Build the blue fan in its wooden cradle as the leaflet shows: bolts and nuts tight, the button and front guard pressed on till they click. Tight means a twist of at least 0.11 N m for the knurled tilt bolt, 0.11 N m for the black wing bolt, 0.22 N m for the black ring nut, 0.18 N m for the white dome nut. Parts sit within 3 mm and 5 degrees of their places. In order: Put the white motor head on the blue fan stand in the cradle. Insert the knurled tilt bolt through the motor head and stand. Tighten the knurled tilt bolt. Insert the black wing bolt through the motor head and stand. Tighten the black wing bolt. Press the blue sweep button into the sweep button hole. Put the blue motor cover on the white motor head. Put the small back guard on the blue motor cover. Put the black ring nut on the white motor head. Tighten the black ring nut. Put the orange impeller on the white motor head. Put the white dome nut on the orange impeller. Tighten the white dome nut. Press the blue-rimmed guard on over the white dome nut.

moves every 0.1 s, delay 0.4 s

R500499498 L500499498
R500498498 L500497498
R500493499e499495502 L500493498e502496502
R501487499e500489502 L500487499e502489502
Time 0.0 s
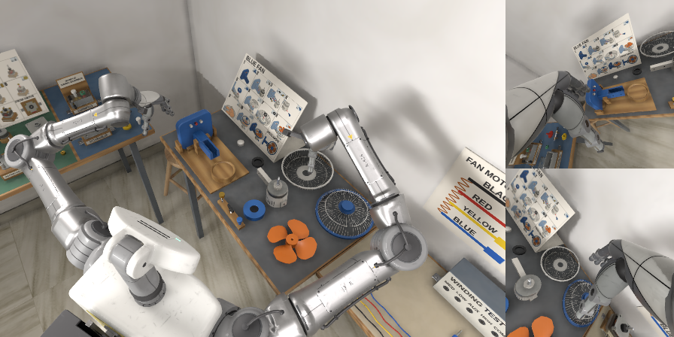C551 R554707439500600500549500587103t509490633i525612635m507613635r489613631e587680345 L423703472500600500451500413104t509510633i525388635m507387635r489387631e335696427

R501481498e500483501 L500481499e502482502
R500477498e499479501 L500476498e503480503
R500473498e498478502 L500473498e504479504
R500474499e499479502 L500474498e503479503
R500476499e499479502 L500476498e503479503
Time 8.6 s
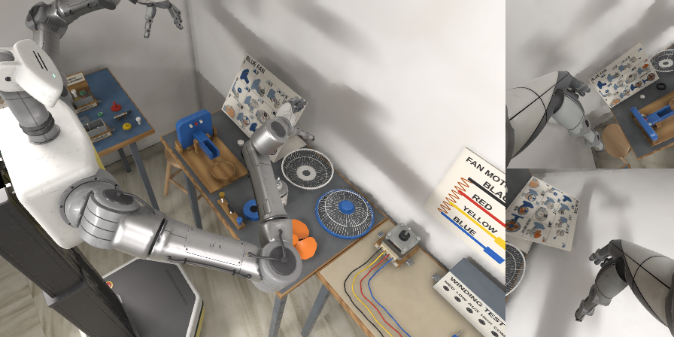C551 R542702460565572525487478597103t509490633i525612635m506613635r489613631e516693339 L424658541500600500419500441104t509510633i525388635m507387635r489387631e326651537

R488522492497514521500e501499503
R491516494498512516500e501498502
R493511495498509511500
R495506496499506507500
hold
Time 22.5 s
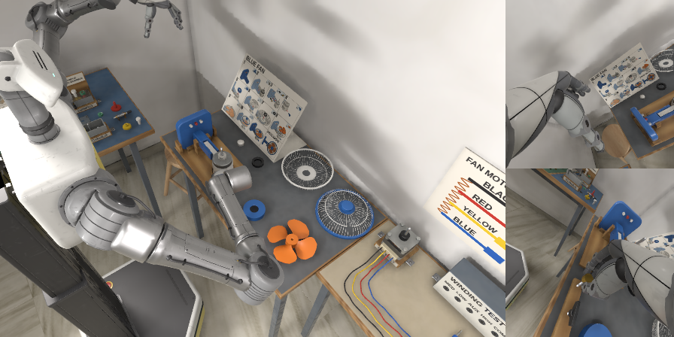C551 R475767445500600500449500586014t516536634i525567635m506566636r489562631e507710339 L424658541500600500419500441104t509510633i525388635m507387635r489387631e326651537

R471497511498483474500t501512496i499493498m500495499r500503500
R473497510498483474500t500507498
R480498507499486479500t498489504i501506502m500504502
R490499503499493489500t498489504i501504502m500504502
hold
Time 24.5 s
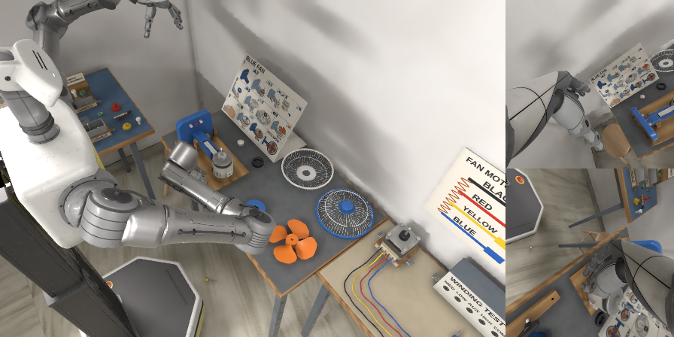C551 R456761455556583507432541561010t516538634i525564636m506564636r489564631e504711373 L424658541500600500419500441104t509510633i525388635m507387635r489387631e326651537

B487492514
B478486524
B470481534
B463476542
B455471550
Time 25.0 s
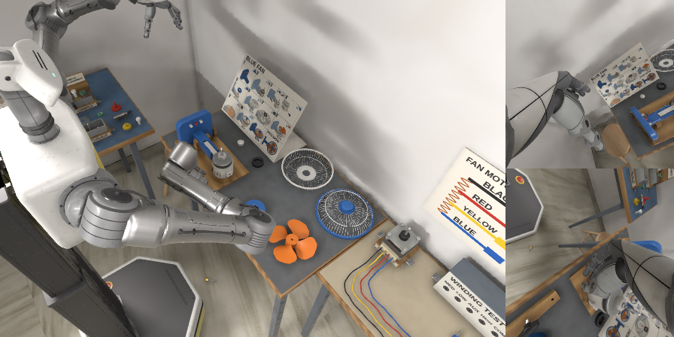C551 R455761455556583508431541560010t516538634i525564636m506564636r489564631e503711373 L422658541500600499420500440104t509510633i525388635m507387635r489387631e322651533

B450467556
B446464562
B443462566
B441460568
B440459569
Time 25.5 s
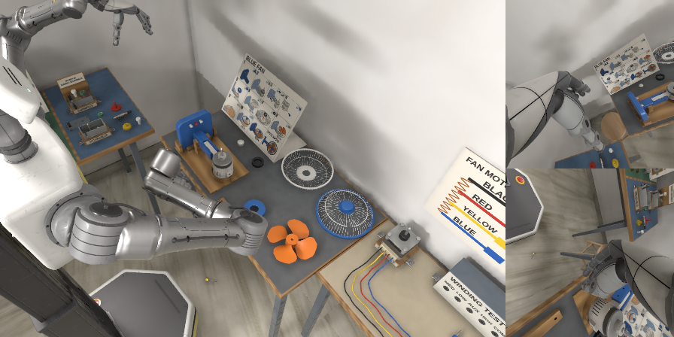C551 R437761445554583516423541549010t516538634i525564636m506564636r489564631e496711371 L392658525500600500429500429104t509510633i525388635m507387635r489387631e292651501

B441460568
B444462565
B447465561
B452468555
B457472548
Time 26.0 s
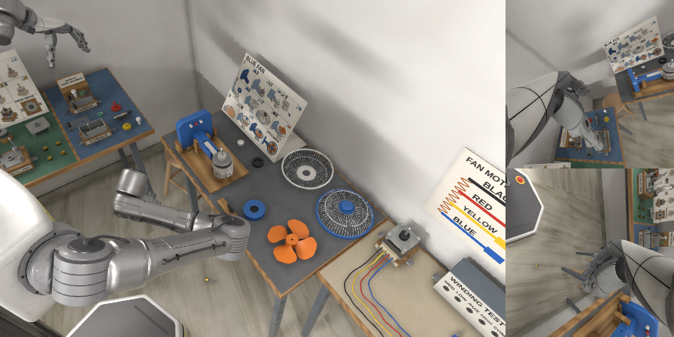C551 R411761424549582528414541530010t516538634i525564636m506564636r489564631e485711366 L348658490500600500448500414104t509510633i525388635m507387635r489387631e257651443

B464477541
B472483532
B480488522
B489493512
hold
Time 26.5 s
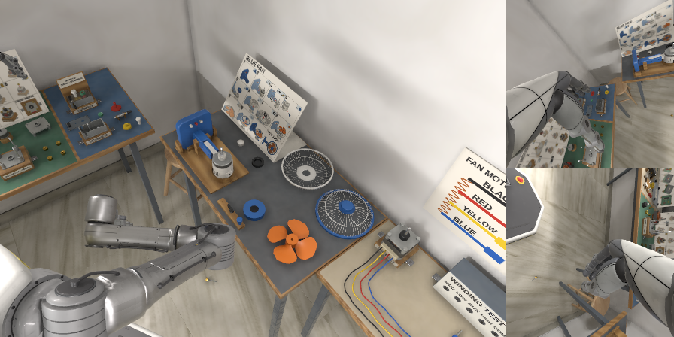C551 R393761401542582538410541512010t516538634i525564636m506564636r489564631e478711360 L318658454500600500466500406104t509510633i525388635m507387635r489387631e239651393

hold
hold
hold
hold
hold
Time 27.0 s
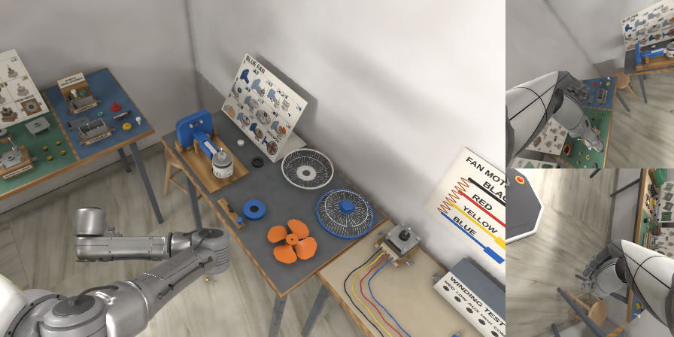C551 R389761395540582540409541507010t516538634i525564636m506564636r489564631e477711359 L312658444500600500472500404104t509510633i525388635m507387635r489387631e236651381

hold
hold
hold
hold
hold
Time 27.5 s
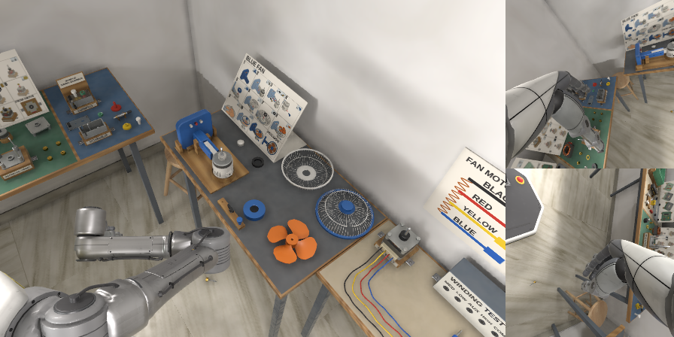C551 R389761395540582540409541507010t516538634i525564636m506564636r489564631e477711358 L312658443500600500472500404104t509510633i525388635m507387635r489387631e236651381

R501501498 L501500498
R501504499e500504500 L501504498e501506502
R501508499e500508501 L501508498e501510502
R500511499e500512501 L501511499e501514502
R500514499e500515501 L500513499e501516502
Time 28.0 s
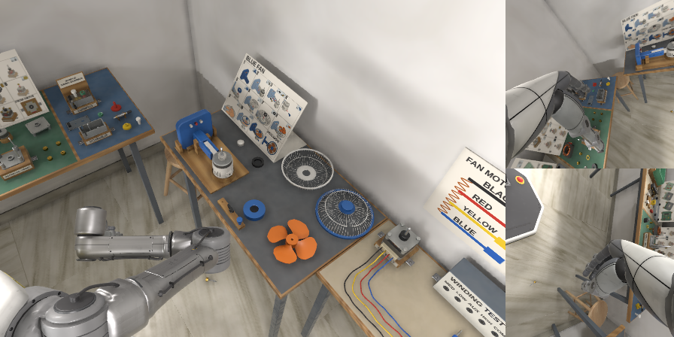C551 R389761395540583540409541507010t516538634i525564636m506564636r489564631e477711358 L312658444500600500472500404104t509510633i525388635m507387635r489387631e236651381

R501517499e500518501 L500516498e501520502
R501520499e500521501 L501520498e501523502
R501523499e500523500 L501523498e501525502
R500526499e499524499 L501526498e500526501
R500526498e499524498 L501525498e500525500
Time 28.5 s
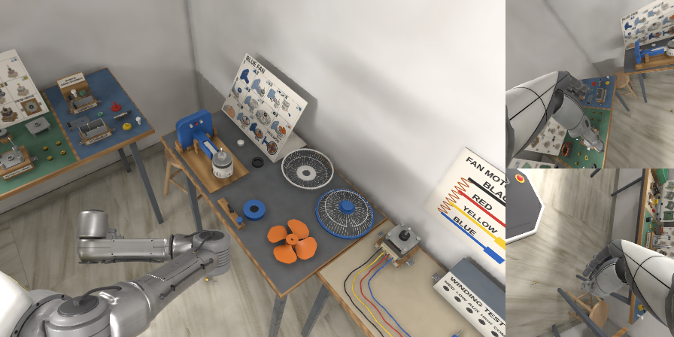C551 R389767395540583540409541507010t516538634i525564636m506564636r489564631e477718358 L312664444500600500472500404104t509510633i525388635m507387635r489387631e236658381

R500523498e500522499 L501522498e500523501
R501520499e500520500 L501520498e501522502
R501519499e500519501 L501519499e501521502
R501520499e500520501 L501520499e501522501
R500521499e500522501 L500521498e501523501
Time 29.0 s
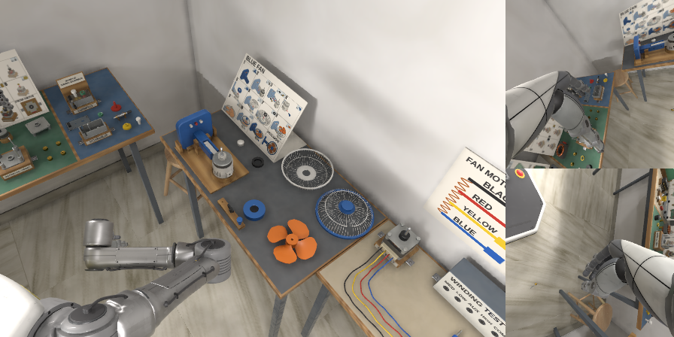C551 R389780395540583540409541507010t516538634i525564636m506564636r489564631e476730358 L312677444500600500472500404104t509510633i525388635m507387635r489387631e236670381

R500522499e500523500 L500521498e501524501
R500520499e500522500 L500520498e501523502
R501521499e500521500 L501520498e501523502
R501521499e500521501 L501520498e501523502
R501522499e500522501 L501522499e501524502
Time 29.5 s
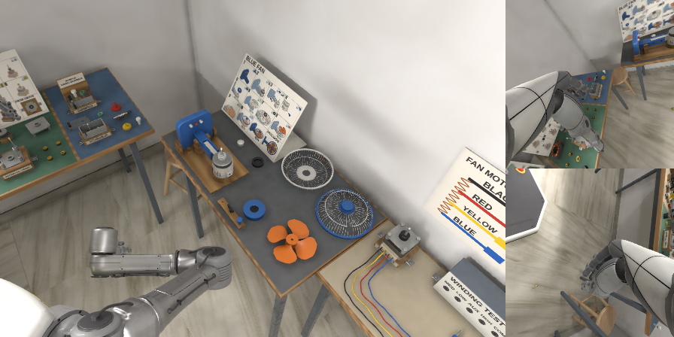C551 R389791395540583540409541507010t516538634i525564636m506564636r489564631e476742358 L312688444500600500472500404104t509510633i525388635m507387635r489387631e236681381

R500521499e500522501 L501521499e501524502
R500522499e500522500 L501522499e501524502
R500521499e500521500 L501521498e501523501
R501521499e500521500 L500521498e501523501
R501520499e500521500 L500519498e501522502
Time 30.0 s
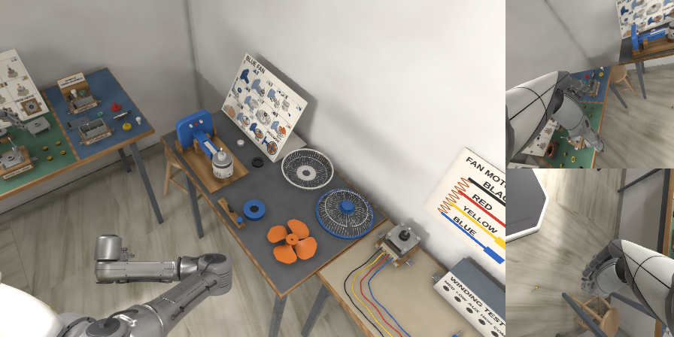C551 R389803395540583540409541507010t516538634i525564636m506564636r489564631e477753358 L312699444500600500472500404104t509510633i525388635m507387635r489387631e236692381

R501520499e500521500 L501519499e501522502
R500520499e500521501 L501519499e501522502
R500521499e500522501 L501521498e501524501
R500521499e500522501 L500521498e501524502
R501522499e500522500 L500522499e501524501
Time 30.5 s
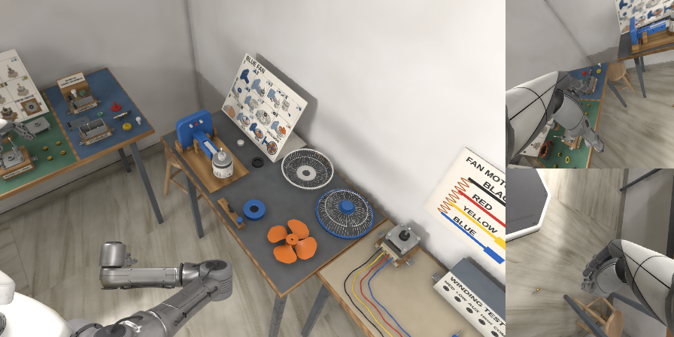C551 R389814395540583540409541507010t516538634i525564636m506564636r489564631e477764358 L312710444500600500472500404104t509510633i525388635m507387635r489387631e236703381

R501521499e500521500 L501520499e501523502
R501520499e500521500 L501519498e501522502
R500520499e500521500 L501520498e501522501
R500521499e500521500 L500521498e500523501
R500520499e500521501 L500520499e501522501
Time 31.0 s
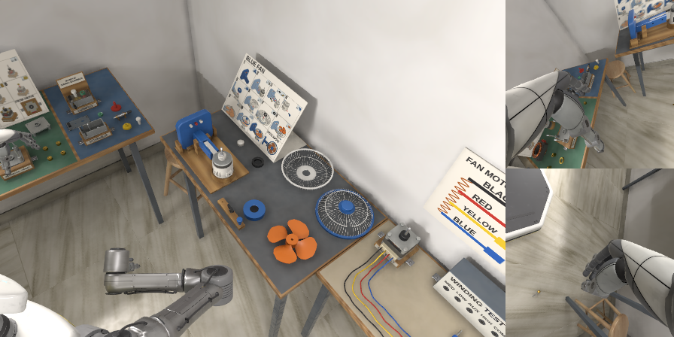C551 R389825395540583540409541507010t516538634i525564636m506564636r489564631e477775358 L312722444500600500472500404104t509510633i525388635m507387635r489387631e236715381

R500521499e500522501 L501521499e501523502
R501521499e500522501 L501521499e501524502
R501522499e500522500 L501521499e501524502
R500521499e500522500 L501520498e501523501
R500522499e499522500 L501521498e501523501
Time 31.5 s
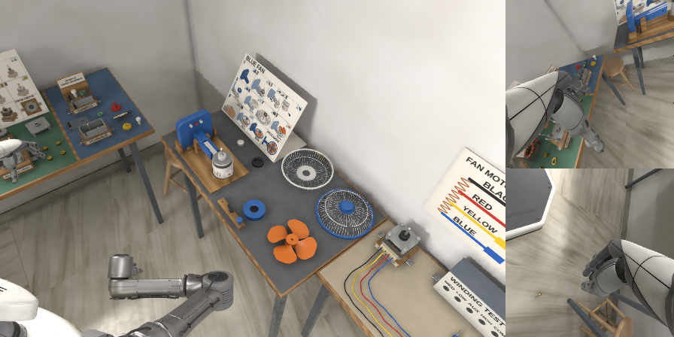C551 R389836395540583540409541507010t516538634i525564636m506564636r489564631e477787358 L312733444500600500472500404104t509510633i525388635m507387635r489387631e236726381

R500521499e500522500 L500521499e501523501
R501521499e500521500 L500521499e501523501
R501520500e500521500 L500520499e501522501
R501520500e500521501 L501519498e501522502
R500518499e500520502 L501517499e502522503
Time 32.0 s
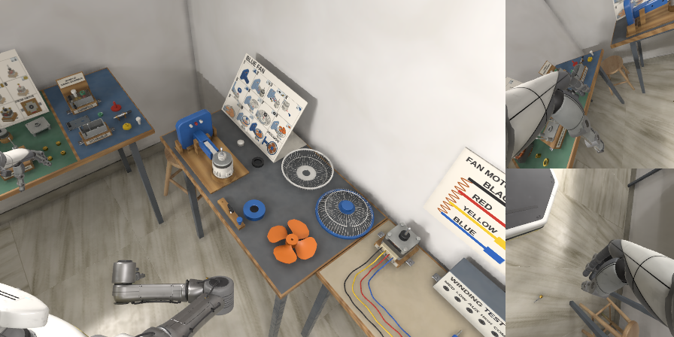C551 R389848395540583540409541507010t516538634i525564636m506564636r489564631e477798358 L312744444500600500472500404104t509510633i525388635m507387635r489387631e236738381

R500515499e500518502 L501514499e502521503
R500511499e500514502 L500511499e502516503
R500507499e500509501 L500507498e501510501
R500504499e500505500 L500504498e501506501
hold
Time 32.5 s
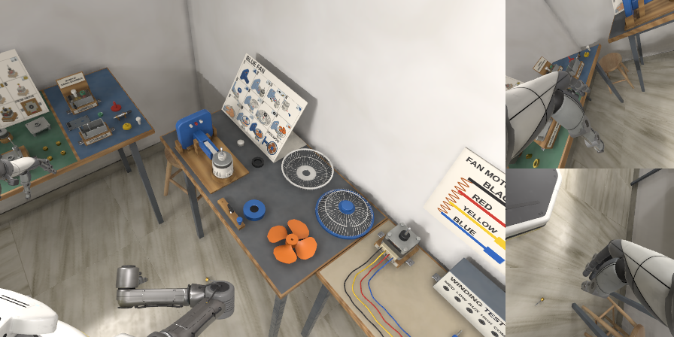C551 R389858395540583540409541507010t516538634i525564636m506564636r489564631e477809358 L312755444500600500472500404104t509510633i525388635m507387635r489387631e236748381

R501501500 L501500499
hold
hold
hold
R500500499 L500500499
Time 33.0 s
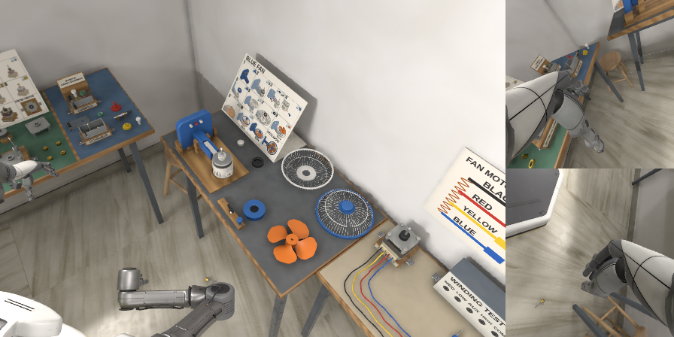C551 R389861395540583540409541507010t516538634i525564636m506564636r489564631e477811359 L312758444500600500472500404104t509510633i525388635m507387635r489387631e236751381

R500503499e500504500 L500503499e500505501
R500508499e500509500 L501508499e501510501
R500514499e500515500 L501513499e501515501
R500518500e500519500 L501518499e501520501
R501522500e500522499 L500522498e500523500
R501526499e500524498 L500526498e499525499
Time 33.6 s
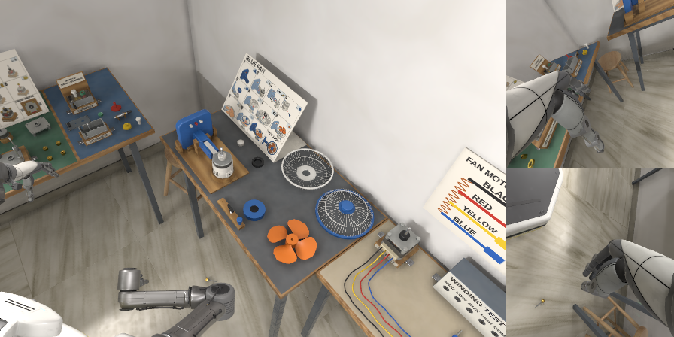C551 R389863395540583540409541507010t516538634i525564636m506564636r489564631e477813358 L312760444500600500472500404104t509510633i525388635m507387635r489387631e236753381

R500525499e500523499 L500524499e500524500
R500522499e500522500 L501521499e501522501
R500521499e500522500 L501521499e501522501
R501522499e500522500 L501522498e500524501
R500521500e500521501 L500520499e501523501
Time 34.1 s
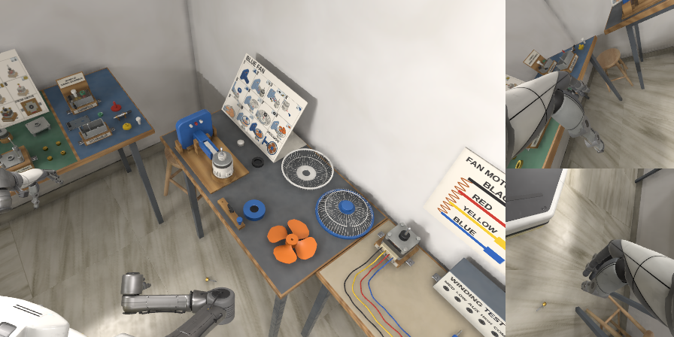C551 R389875395540583540409541507010t516538634i525564636m506564636r489564631e477824358 L312772444500600500472500404104t509510633i525388635m507387635r489387631e236764381

R500521500e500521500 L500520499e501523501
R500520499e500521500 L501520499e501522501
R500521499e500522500 L501521499e501522501
R501520500e500522500 L501520499e501523501
R500521500e500522500 L500520499e501523501
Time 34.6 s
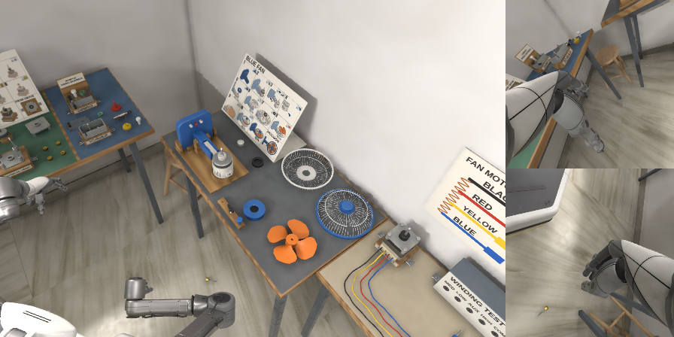C551 R389886395540583540409541507010t516538634i525564636m506564636r489564631e477835358 L312783444500600500472500404104t509510633i525388635m507387635r489387631e236775381

R500521499e500522500 L500521499e500523501
R500522499e500522500 L500522499e500523501
R501520499e500521500 L501520499e501522502
R501519500e500520501 L501518499e501522502
R500520500e500521501 L501520499e501523501
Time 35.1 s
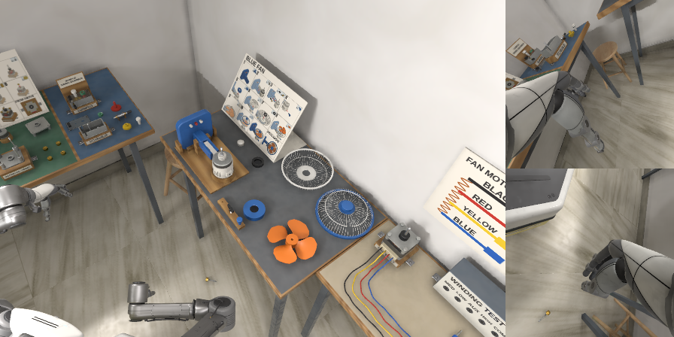C551 R389897395540583540409541507010t516538634i525564636m506564636r489564631e476847358 L312794444500600500472500404104t509510633i525388635m507387635r489387631e236786381

R500522500e500523500 L500522499e500524501
R500523499e500523500 L500522499e500524501
R500522499e500523500 L500521499e501523501
R500520499e500522501 L501520499e501523502
R500517499e500520502 L501516499e502522503
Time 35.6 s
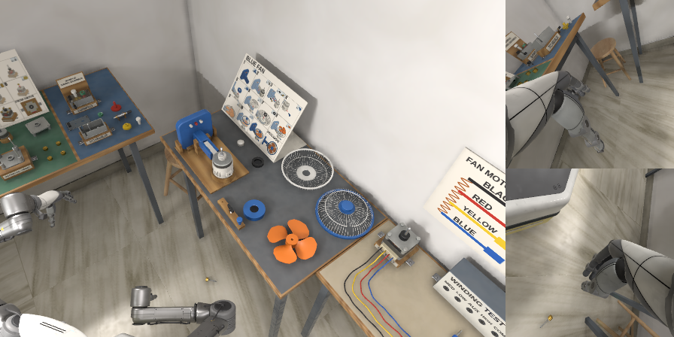C551 R389908395540583540409541507010t516538634i525564636m506564636r489564631e477858358 L312805444500600500472500404104t509510633i525388635m507387635r489387631e236797381

R500512500e500516502 L500512499e502518503
R500506500e500509501 L500506499
R500502500
hold
hold
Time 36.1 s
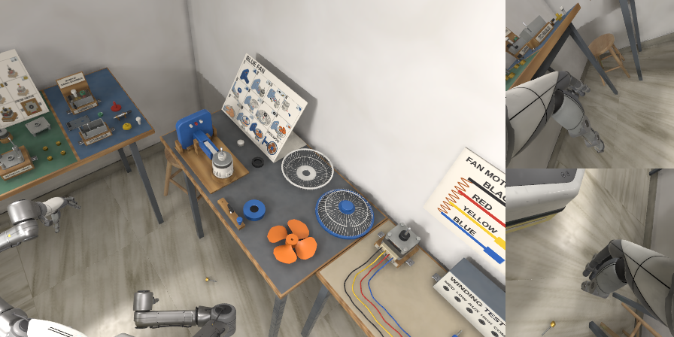C551 R389918395540583540409541507010t516538634i525564636m506564636r489564631e477868359 L312815444500600500472500404104t509510633i525388635m507387635r489387631e236808381

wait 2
R508505505500503502500t500498500i500502500m500502500r500502500
R517510512500507503500t499494500i500506500m500506500r500505500
R527517521500514507500t499491500i500509500m500509500r500509500
R534521527500520510500t498489500i500511500m500510500r500510500
R537523528499525513500t499491500i500509500m500508500r500509500
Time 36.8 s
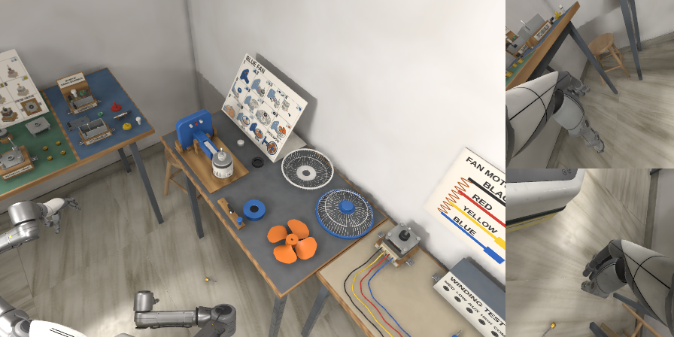C551 R389919395540583540409541507010t516538634i525564636m506564636r489564631e477869358 L312816444500600500472500404104t509510633i525388635m507387635r489387631e237809381

R536522528499528514500i500505500
R535521527500530514500
R533520525500530514500
R532519523500529514500
R531519523500529514500
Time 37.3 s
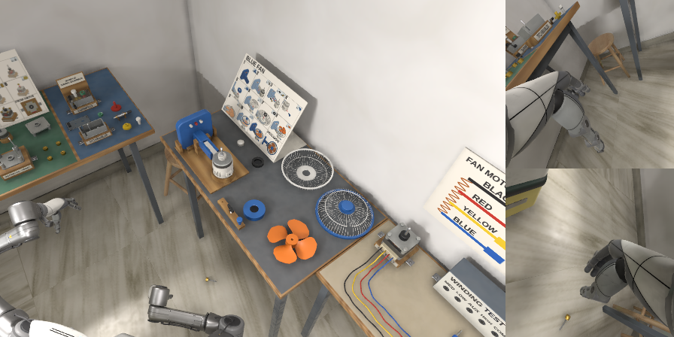C551 R405929406537589525411527536035t514525634i525577636m506576636r488577631e486875344 L312816444500600500472500404104t509510633i525388635m507387635r489387631e236809381

R531518523500530514500
R531518522500529514500
R532519522501529513500
R533520523500530513500
R535521525500530514500
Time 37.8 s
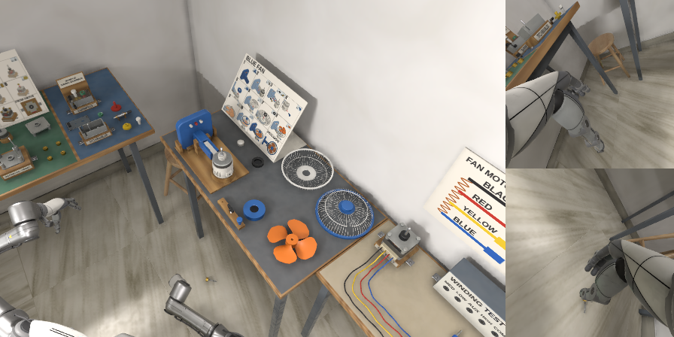C551 R421940418522597507437508578037t514524634i525577636m506577636r488578631e486885331 L312816444500600500472500404104t509510633i525388635m507387635r489387631e236809381

R537523527500529514500
R540526529500528513500
R542529530500525511500e481507511
R537530526501517507500e485501516
R529528521502508503500
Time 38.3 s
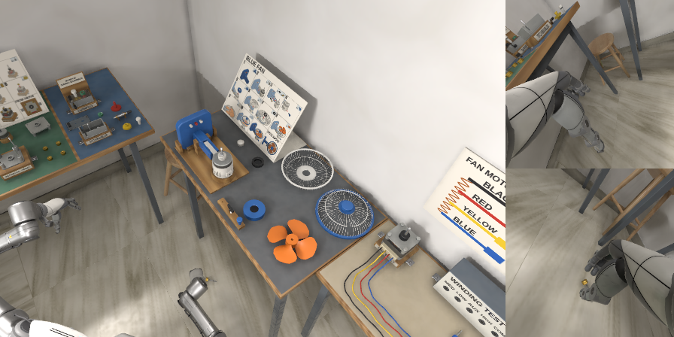C551 R437950430498600500484500599037t514524634i525577636m506577636r488578631e478894326 L312816444500600500472500404104t509510633i525388635m507387635r489387631e236809381

R518520514502503500500
R510512508
R504505503
hold
hold
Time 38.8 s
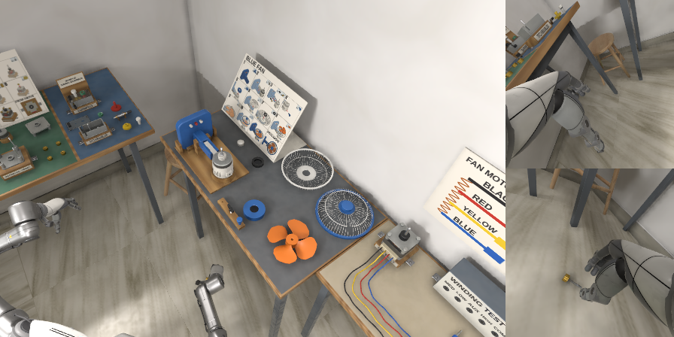C551 R455965443484599502514501599037t514524634i525577636m506577636r488578631e472894333 L312816444500600500472500404104t509510633i525388635m507387635r489387631e236809381

hold
hold
R499499501
R499500502
hold
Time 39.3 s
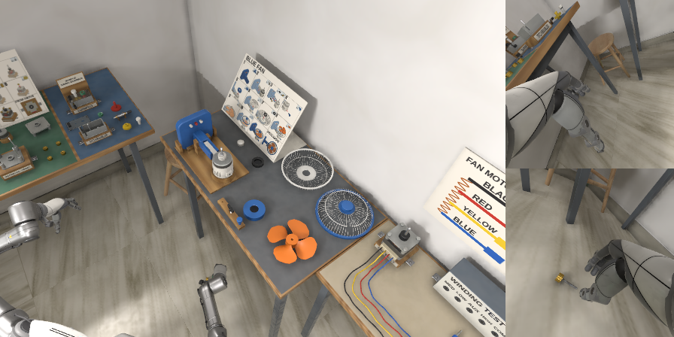C551 R456968444485599503514500599037t514524634i525577636m506577636r488578631e471894334 L312816444500600500472500404104t509510633i525388635m507387635r489387631e236809381

hold
R500499500
hold
R496500500
R490503502
R483507503500501501500
R477509504
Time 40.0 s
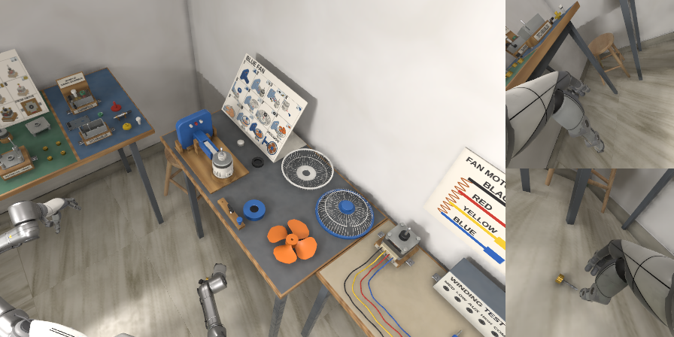C551 R456968445485599503514500599037t514524634i525577636m506577636r488578631e470894335 L312816444500600500472500404104t509510633i525388635m507387635r489387631e236809381

R475511504500501500500
R477512504500501500500
R483514502
R490516501500501500500
R495515500
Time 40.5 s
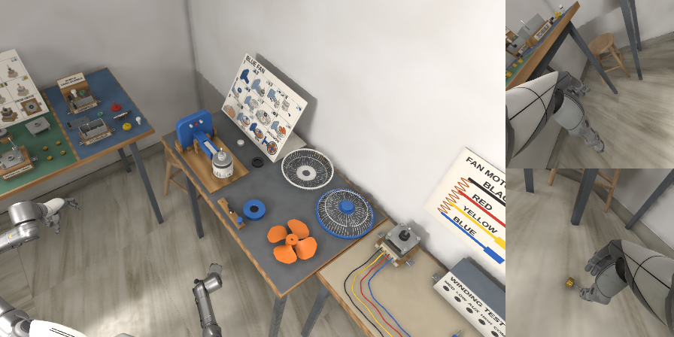C551 R447972447484599503516500599037t514524634i525577636m506577636r488578631e462896337 L312816444500600500472500404104t509510633i525388635m507387635r489387631e236809381

R498512500
R500507500
hold
hold
hold
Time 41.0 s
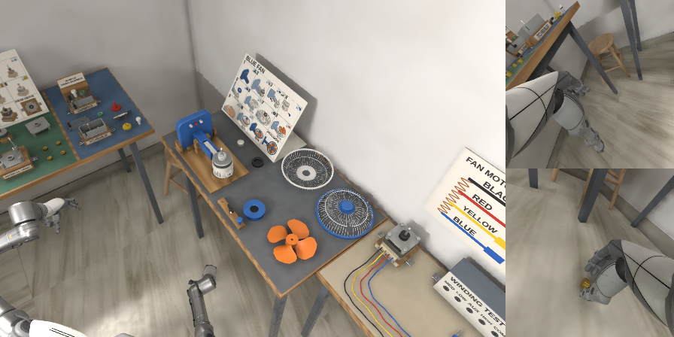C551 R442979448484599502517500599037t514524634i525577636m506577636r488578631e455897340 L312816444500600500472500404104t509510633i525388635m507387635r489387631e236809381

hold
hold
R501500499
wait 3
R500501499
R500503498t501504500i500498500m500498500r500498500
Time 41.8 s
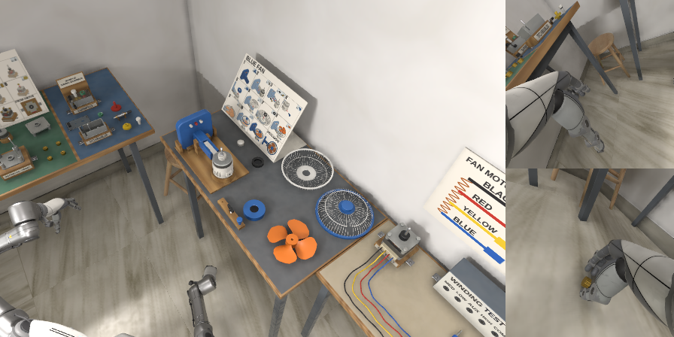C551 R442980447484599503517500599037t514524634i525577636m506577636r488578631e454897340 L312816444500600500472500404104t509510633i525388635m507387635r489387631e236809381

R500502498500501500500t501507500i500494500m500494500r500494500
Rt502510500i500491500m500491500r500491500
Ri500490500m500489500r500490500
Ri500494500m500494500r500494500
Ri500495500m500498500r500495500
Rt501510497i499496498m500498498r500495500
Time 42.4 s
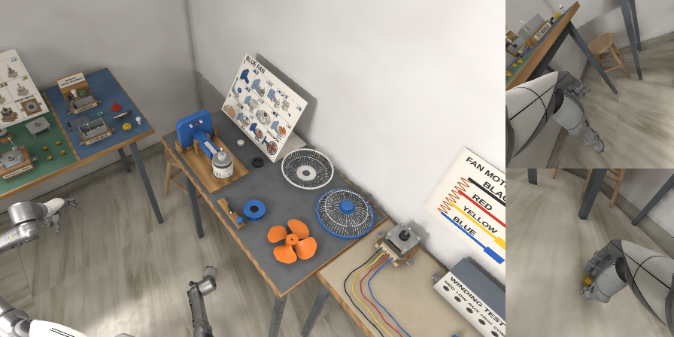C551 R442981447484599503518500598025t515530634i525572636m506572636r488573632e453898340 L312816444500600500472500404104t509510633i525388635m507387635r489387631e236809381

Rt502520493i499491496m500495497
Rt503526490i498487495m500493497
Rt502523491m500493497
Rt502522492i498484495r500495498
Rt501520493i498482494
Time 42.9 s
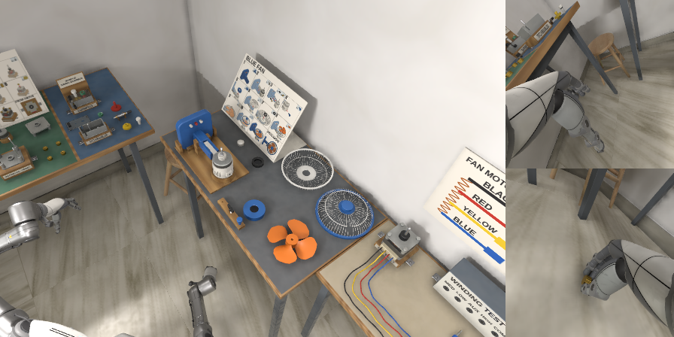C551 R442981447484599503518500598016t516535634i525567635m506567635r489563632e453898340 L312816444500600500472500404104t509510633i525388635m507387635r489387631e236809381

Rt501520493m500496499
R500497500t501521492m500497499
R500488499t501522492r500497499
R499477499t501522492
R494465498500498499500t501522492e519499490
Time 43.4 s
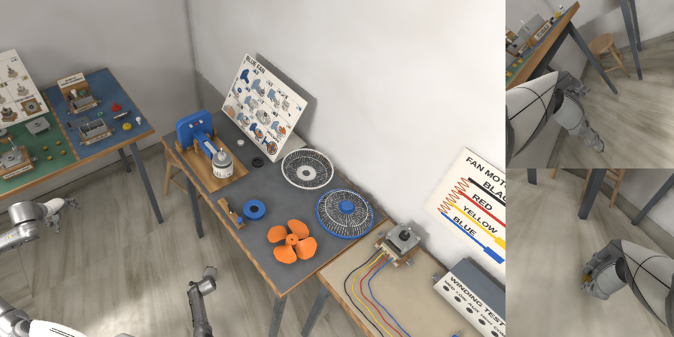C551 R442981447484599503518500598012t516537633i526568636m506563634r488561631e453898340 L312816444500600500472500404104t509510633i525388635m507387635r489387631e236809381

R487458496500495497500t501522492e520498491
R473457490500488490500t501521492m500498499e516498494
R462460486500480483500t501521492
R458466485499475478500t501521492
R459470486499473477500t501520492
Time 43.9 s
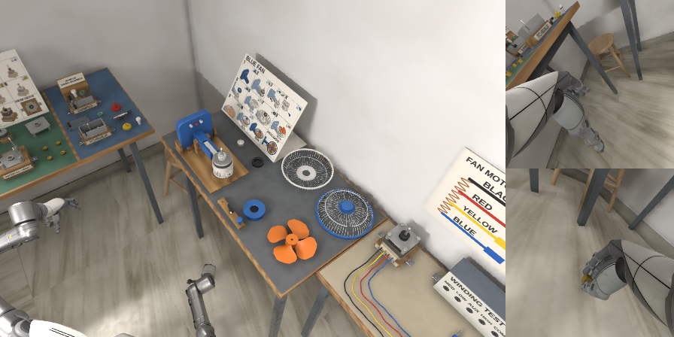C551 R440969446486599502515500599012t516537633i526568636m506563634r488561631e460898336 L312816444500600500472500404104t509510633i525388635m507387635r489387631e236809381

R461473486499472476500t501520492
R463474486499472476500t501520492
R463474486499472476500t501521492i496482493
R464474486499473476500t501521492
R462474484499473476500t501521492e494482528
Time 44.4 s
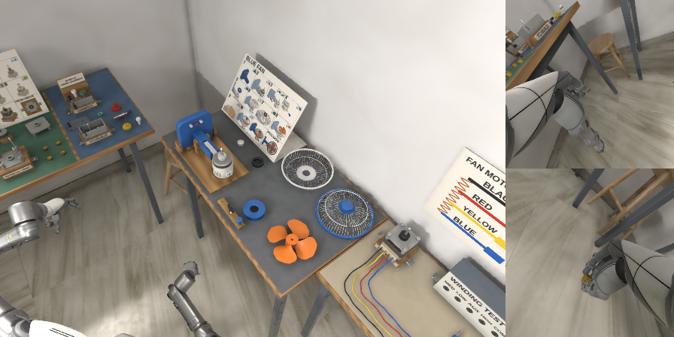C551 R421952439522597504474502596012t516537633i526568636m506563634r488561631e464895338 L312816444500600500472500404104t509510633i525388635m507387635r489387631e236809381

R460472483499473477500t501521492
R457469482499475479500t501521492
R454466481499478481500t501521492m500498500
R452465480499478480500t500521492
R453465480499477479500t500521492
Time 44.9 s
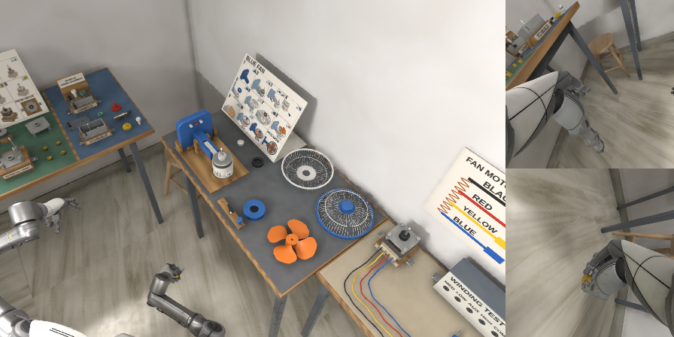C551 R404938432555580523436522574012t516537633i525568636m506563634r488561631e462887351 L312816444500600500472500404104t509510633i525388635m507387635r489387631e237809381

R456469480499476478500t500521492
R461472482499474477500t500521492i498481493
R465475483499473476500t500521492e472471528
R468476484499473476500t500521492
R469477485499473476500t500521492
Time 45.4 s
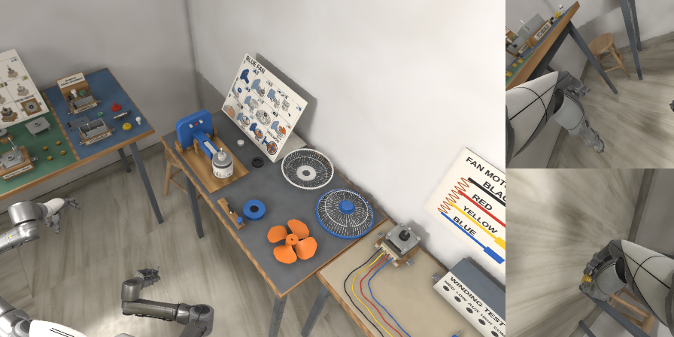C551 R381920423566558548425549544012t516537633i525568636m506563635r488560631e449878365 L312816444500600500472500404104t509510633i525388635m507387635r489387631e237809382

R469477485500473476500t500520493
R468475484500473476500t500520493i497482493m501499499
R467473484499474477500t499520493
R467472484499477479500t499520493e465467515
R468474485500481483500t499520493m500499500e463458515
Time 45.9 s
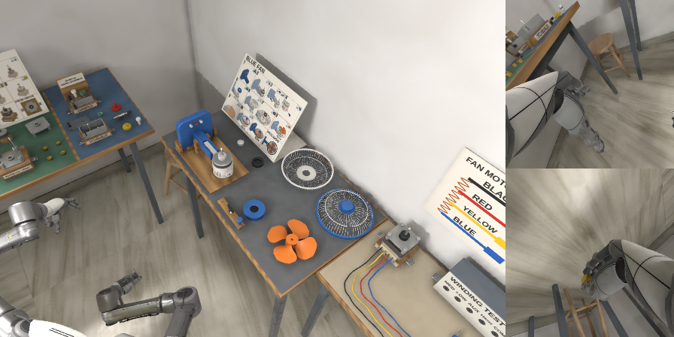C551 R364907416554532578439579510012t516537633i525568636m506563635r488561631e435863377 L312816444500600500472500404104t509510633i525388635m507387635r489387631e237809382

R476480489500488489500t499521492e471465511
R485487493500494494500t499521492
R494494497t499521492
R498497499t499521493
Rt499521493i497482493
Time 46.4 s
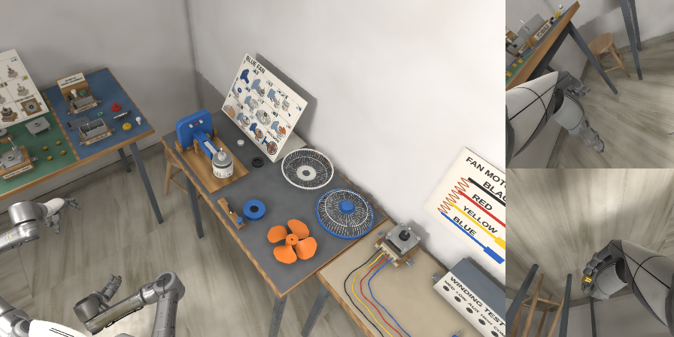C551 R347894409529518594469595492012t516537633i525567636m506563635r488561631e418845385 L312816444500600500472500404104t509510633i525388635m507387635r489387631e237809382

Rt499521493
Rt499520493
Rt499519493
Rt498518493i498483494m501500500
R500497499t498517494 L500497499
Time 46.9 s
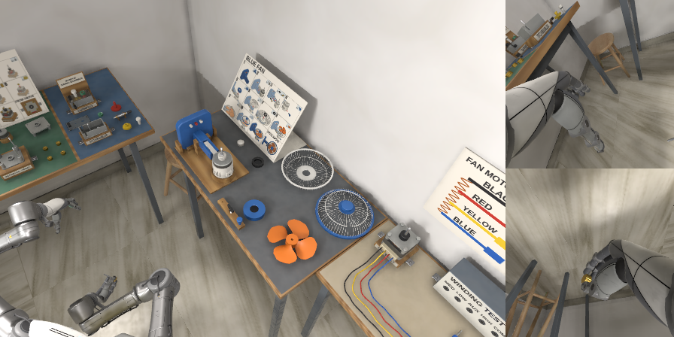C551 R345893409528517594471595491012t516537634i525568636m506563635r488561631e416844385 L312816444500600500472500404104t509510633i525388635m507387635r489387631e237809382

R500494499t498517494m500501500e500495500 L500494499e500496500
R500491500t498519493e500491500 L501490499e500492500
R501488500t498519493e501487500 L501487499e500488500
R501485500t498520493i498482493m500499500e501485500 L501484499e500486500
R500481499t499522492i498480493m500498500e500482500 L500481499e500483500
R500478499t499522492e500480500 L501478499e500481500
